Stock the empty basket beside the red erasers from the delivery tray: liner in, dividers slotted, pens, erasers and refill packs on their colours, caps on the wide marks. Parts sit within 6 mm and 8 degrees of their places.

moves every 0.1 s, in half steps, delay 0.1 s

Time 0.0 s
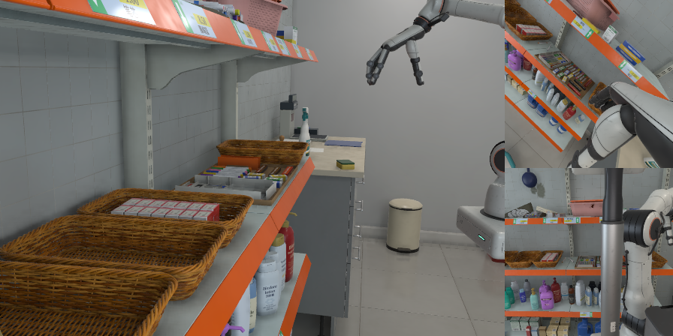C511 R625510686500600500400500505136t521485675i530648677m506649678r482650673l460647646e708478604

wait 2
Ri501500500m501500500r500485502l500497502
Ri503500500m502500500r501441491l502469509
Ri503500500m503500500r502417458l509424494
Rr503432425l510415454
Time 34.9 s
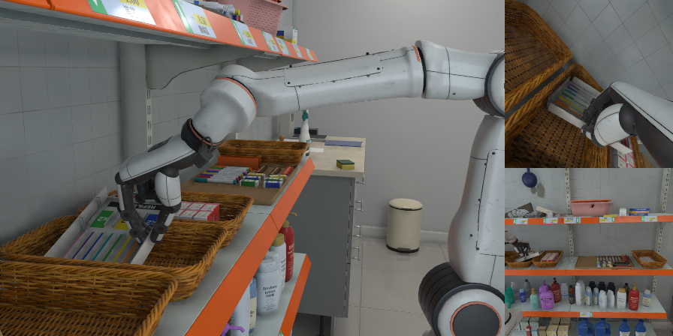C511 R453574458495597524402490519000t521557676i534575678m508575677r486557587l470557578e592506430

R506482502500496511500r499501496l500501497
R506480502500496513500
R506482502494496515500m498483491r500501496l500501497
R506482502494496517500
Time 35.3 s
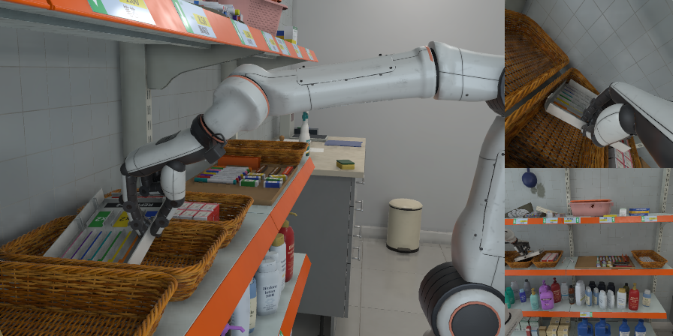C511 R453571458486596523403482516000t521558676i534575678m509576678r486558583l470558575e597506429

R507480503494496517500
R506480502492496516500t505532486m500482490r499502499l500501499
R505482504492498516500
R505482504492498516500
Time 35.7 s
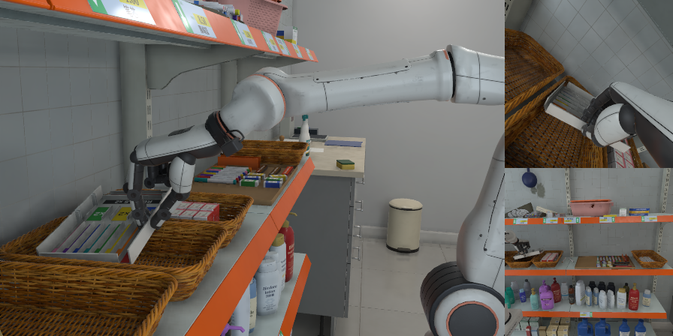C511 R453567458475595517405472515000t521558676i534575678m508576678r486559580l469559573e603508427

R507482505489498513500r500502499
R504480506488498510500
R503482508486500510500
R504482506484500509500
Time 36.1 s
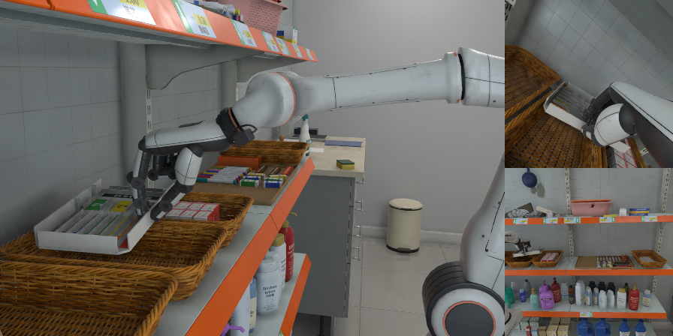C511 R454563459466594509408465516000t521558676i534575678m509576678r486561579l469560572e606509425

R502484505485500507500
R502486505489500507500
R501492503494500504500
R502496501
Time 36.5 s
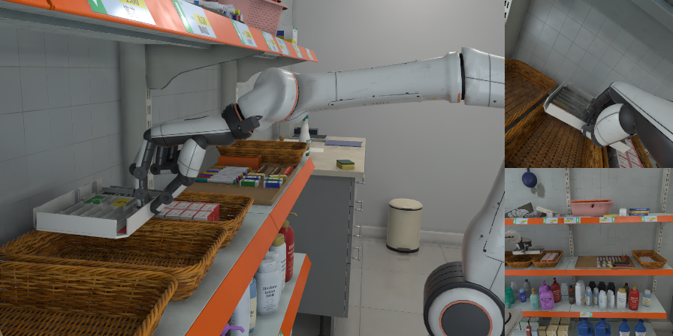C511 R454560459462592500409463520000t521558676i534575678m509576678r486561579l469560572e606509422

hold
hold
hold
R497500497499506497500
R492500493497514497500
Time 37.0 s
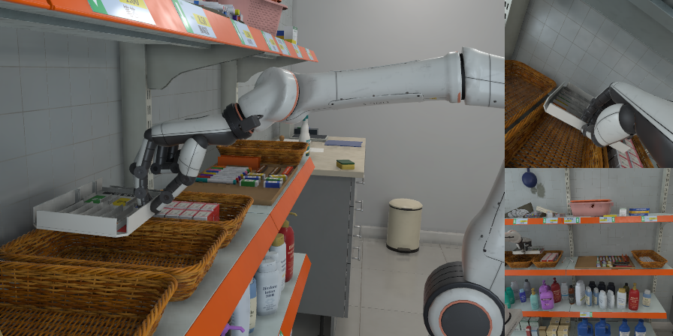C511 R454560459462592500409463520000t521558676i534575678m509576678r486561579l469560572e607509422

R489500489497520497500
R489498489499522497500
R488498487499524497500
R486500486499526497500
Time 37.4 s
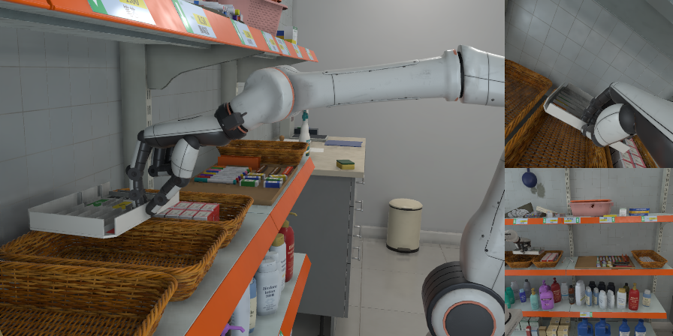C511 R452561457465594502412466533000t521558676i534575678m509576678r486561579l469560572e606509425

R486500486499528497500
R484498485499530497500
R484500485501530498500t505531486m499481489
R484500485503530499500
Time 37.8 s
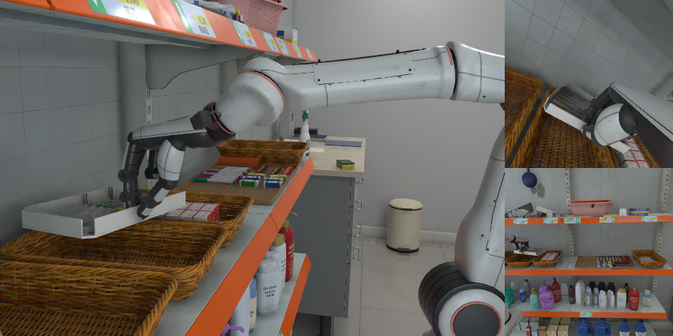C511 R449561454469595507419470551000t521558676i534575678m509576678r486561579l469560572e602507430

R487500484502530501500
R487500484502530501500
R487502484501530498500
R485502484501530498500
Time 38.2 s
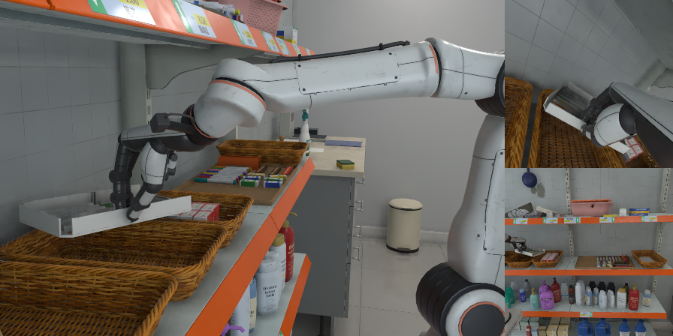C511 R446562451471595515433469567000t522557676i534575678m513576678r486561579l469560572e593506432

R486502482503530499500
R487502482503528499500
R489504485501528498500
R488502487501530498500
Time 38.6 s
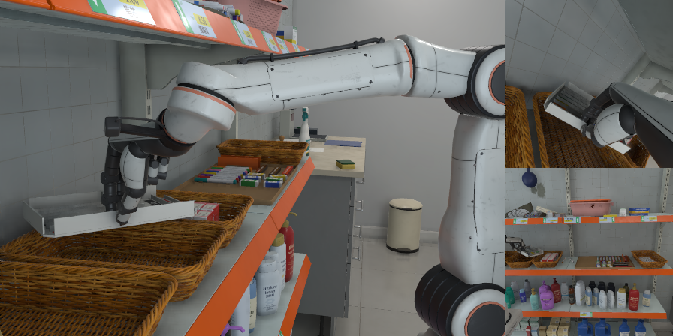C511 R443562447476595521449469580000t522557676i534575678m513576678r486561579l469560572e581505431

R487502484501530496500
R487502484501530496500
R487502484501530498500t505532486m494481488
R489502485501530498500
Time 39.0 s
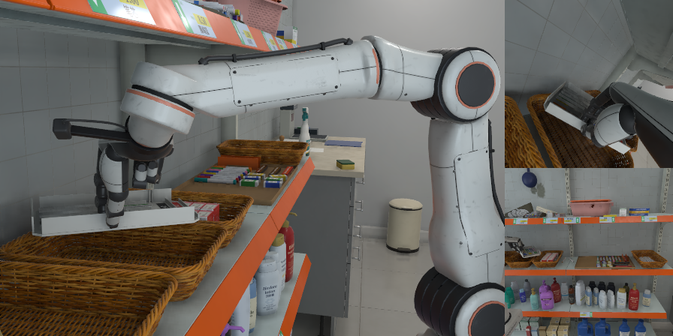C511 R440562444482595527468468589000t522557676i534575678m513576678r486561579l469560572e567507427

R489502485501530496500
R489502485501530496500
R489504485501528498500
R488504487500528500500
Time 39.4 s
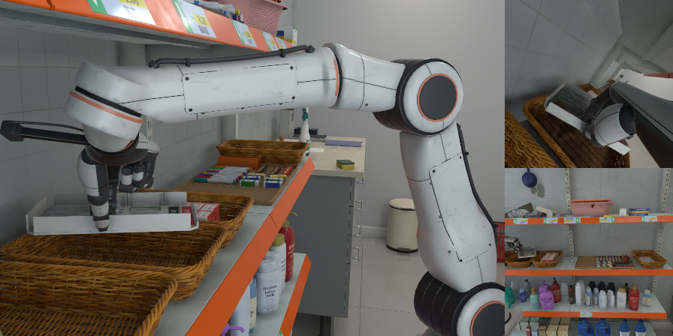C511 R437562441489594531489468594000t523558676i534576678m513576678r486561579l469560572e552511422

R488504487498530499500
R488506487496528499500
R489508489496526499500
R492506493496520499500t505531486i496484493m494480488
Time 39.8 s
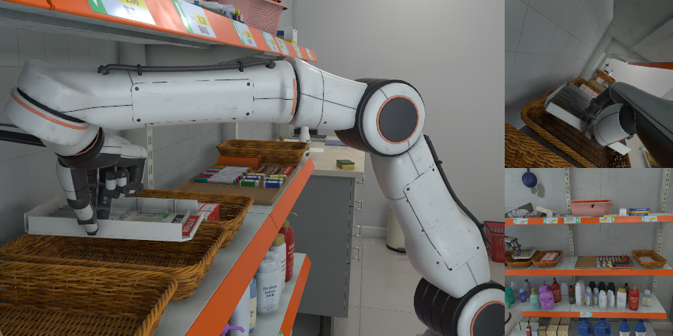C511 R434563438495595532510469595000t523558676i534576678m513575678r486561579l469560572e538518417

R495504496496514499500
R500502500498508499500
R502502501500504500500
hold
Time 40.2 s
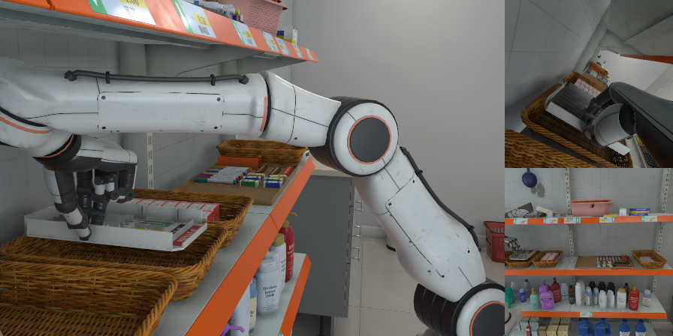C511 R433564436499595530521471593000t523558676i535576678m513575678r486561579l469560572e531524415

R502498501
R502498501501500498500
hold
Rt506531486m494479487
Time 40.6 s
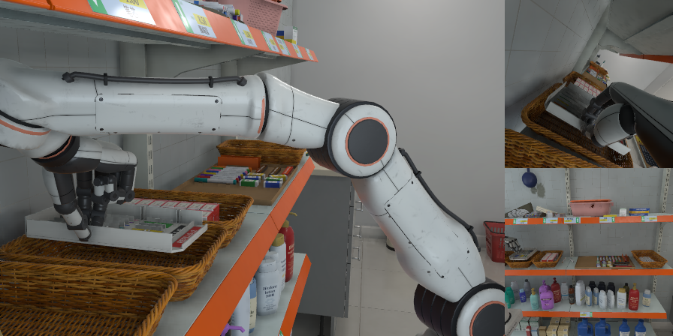C511 R433565436499595530521471593000t523558676i535576678m513575678r486561579l469560572e530524415

hold
hold
Rm498480488
R503496503
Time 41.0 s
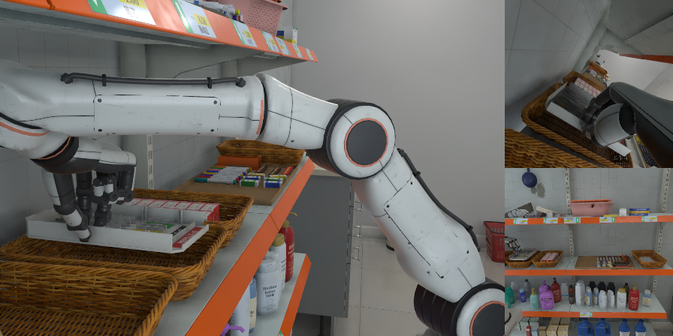C511 R433565436500595530521471593000t522558676i535576678m508575678r486561579l469560572e530524415

hold
R505494504m499481489
hold
hold
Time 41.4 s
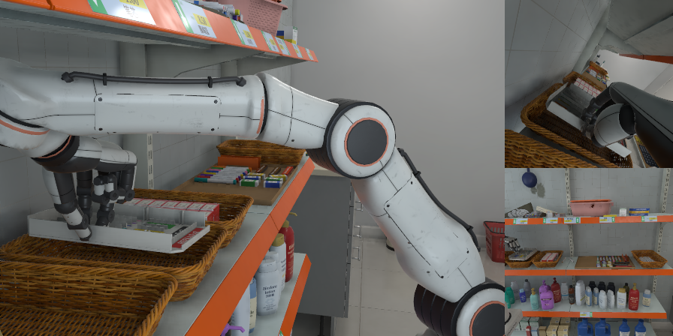C511 R433564436500595530521471593000t522557676i535576678m504574677r486561579l469560572e530524415

Rt507532486i495482493m504487492
hold
hold
R504498506498498499500t504531487i495481492m501484491
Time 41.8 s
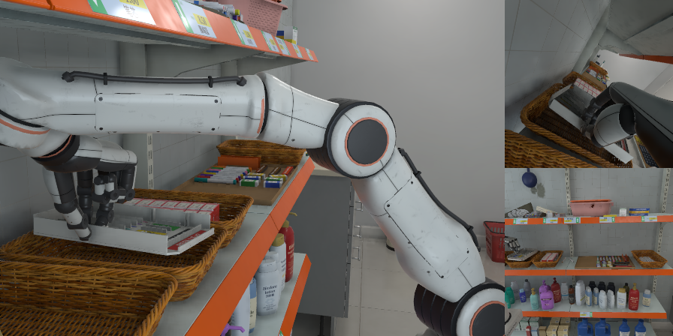C511 R433564436500595530521471593000t524557676i535577679m507574677r486561579l469560572e530524415

R505502508496492500500
R505504508493488502500
R504504506492488503500
R503506508492488503500
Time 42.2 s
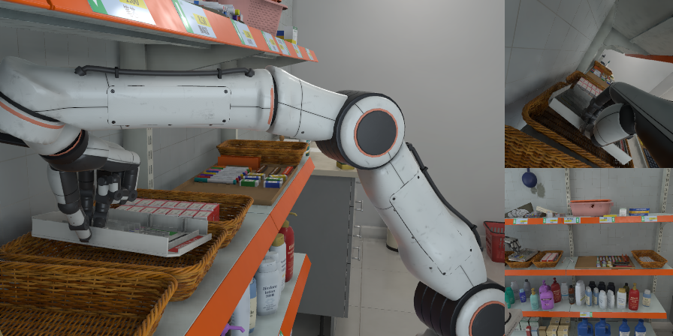C511 R433566437498597526515475596000t526557676i535577679m512574677r486561579l469560572e533521417

R505508508490490505500t500531487m495483490
R505510510488492504500
R505512510488496504500
R505516510489498502500t504532486i495480491m504487492
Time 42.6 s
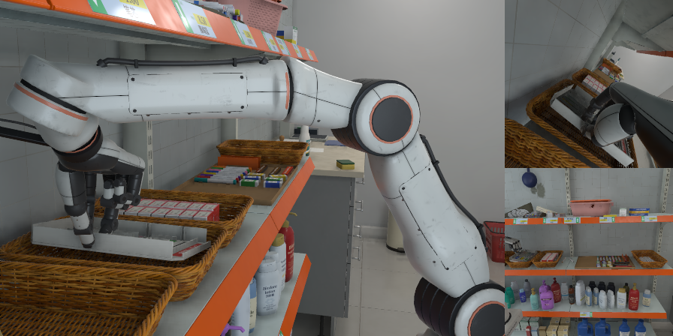C511 R433569438494598517509483598000t522557676i535577679m502572676r486561579l469560572e539517420

R505516508489500502500
R505514508489500502500
R505510508488500504500m501484491
R504508506489502502500
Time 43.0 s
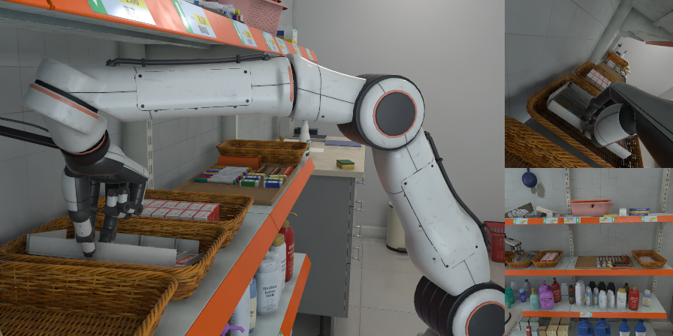C511 R433573439492599508509492599000t523557676i536576678m507575677r486561579l469560572e541516422

R505504504489502502500
R503504503489502500500
R504502501489504500500
R504504501487504501500t502531486
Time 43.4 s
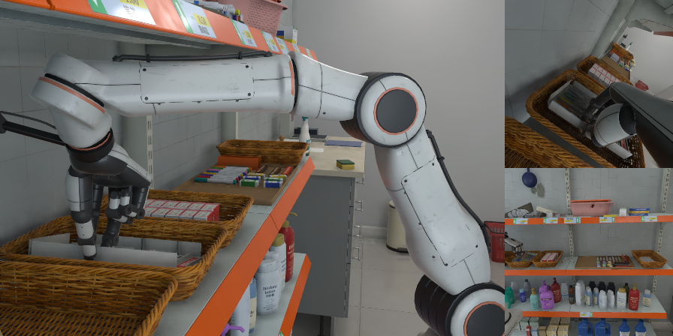C511 R433575439492600500511501599000t522557676i536576678m505574677r486561579l469560572e542515424

R503502503489502502500
R503500503493502502500
Rt502529488i494483493m502485491
R504498501497500501500t501513496i497493498m501493497
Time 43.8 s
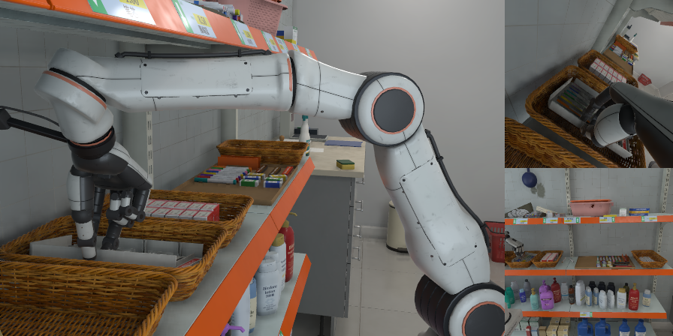C511 R433576439491599493513508599000t522557676i536575678m505574677r486561579l469560572e542515425

R503498503t500499500i501500500m499500500
R503498503500500500500i501501500m499501500
Rt500499500i500502500m499502500
Rt500499499i500502499m499502499
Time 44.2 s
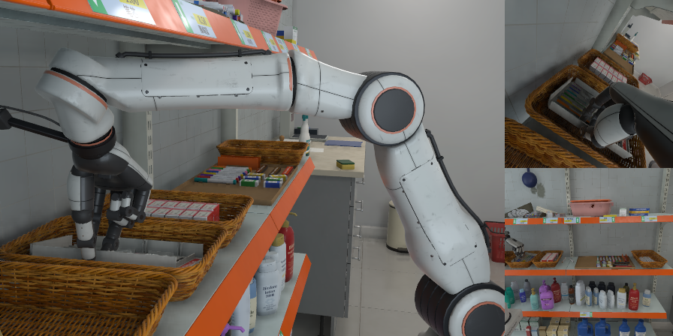C511 R433576439491599493513509599001t522554676i536577678m506575677r486561579l469560572e542515426

Rt500497499i500504499m499504499
Rt500496500i499506500m501505500r500498506l501497504
Rm502505501r500498505l500498504
Rt499499501i498502500m503503501r500497509l501497507
